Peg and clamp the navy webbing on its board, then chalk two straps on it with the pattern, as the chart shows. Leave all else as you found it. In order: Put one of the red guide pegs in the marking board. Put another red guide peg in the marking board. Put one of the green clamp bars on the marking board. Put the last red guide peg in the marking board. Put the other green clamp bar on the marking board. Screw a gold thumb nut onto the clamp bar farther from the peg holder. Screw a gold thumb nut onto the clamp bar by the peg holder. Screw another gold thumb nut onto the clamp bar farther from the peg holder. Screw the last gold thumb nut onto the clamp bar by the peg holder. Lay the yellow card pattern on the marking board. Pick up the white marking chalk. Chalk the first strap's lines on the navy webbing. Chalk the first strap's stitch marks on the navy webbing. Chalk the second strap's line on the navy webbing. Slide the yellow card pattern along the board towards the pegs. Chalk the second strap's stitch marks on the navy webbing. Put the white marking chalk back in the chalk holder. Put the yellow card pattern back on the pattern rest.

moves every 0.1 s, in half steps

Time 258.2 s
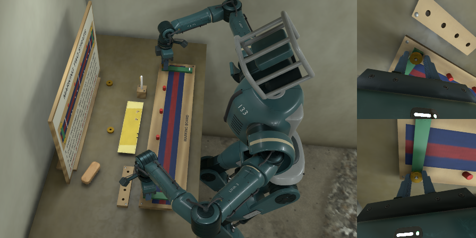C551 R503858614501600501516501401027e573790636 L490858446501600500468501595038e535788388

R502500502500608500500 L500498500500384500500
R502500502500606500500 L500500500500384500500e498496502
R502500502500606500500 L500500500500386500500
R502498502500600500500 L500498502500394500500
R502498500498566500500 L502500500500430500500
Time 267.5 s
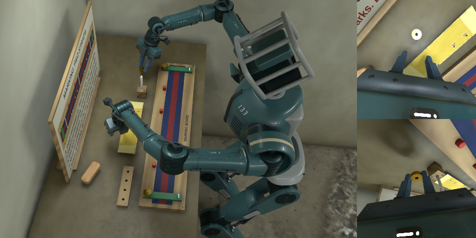C551 R480847598476593473575500434027e563789633 L456851512481595526583501555046e511785438

R594500520500420500500 L467512549509428505500e497492563
R592502522500422498500 L473520538507442503500
R593500524500422498500 L482524525505462503500
R593502524500422498500 L490522512502480502500
R595500524500422498500 L494512503
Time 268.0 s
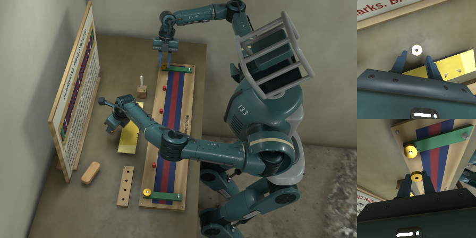C551 R504847604500593463600499498027e577792636 L451856520470593520557501582046e511786451

R595500526500422498500 L498504500500498500500
R595502528500422500500
R591504529500422500500
R581510526502430498500
R566516522502440498500
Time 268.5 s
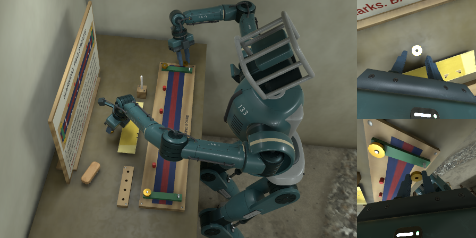C551 R527848610523593470580499560027e588793637 L451856520470593520557501582046e511786451

R543518516500458498500e518508497
R524516509500476500500e510508499
R509510503e502504498
Re500500498
hold
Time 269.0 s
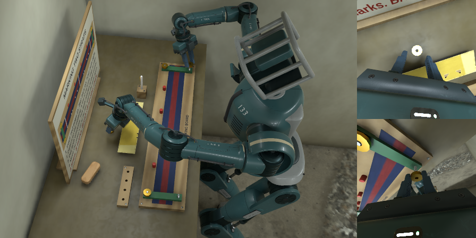C551 R532851611528593474570499572027e590795637 L451856520470593520557501582046e511786451

hold
R498502502 L498510502
R498504502 L495518505
R498508500 L489530508
R500512500 L487536508
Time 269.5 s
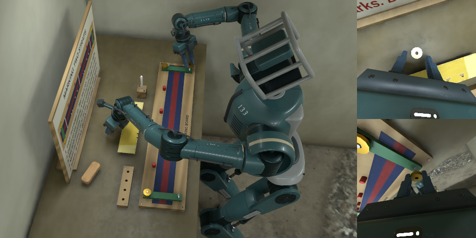C551 R532852612527593474570499571027e590795637 L449861521470593520557501582046e511789453

R500514500 L489532508
R500514500 L493522505
R500514500 L496512503
R500512500
hold
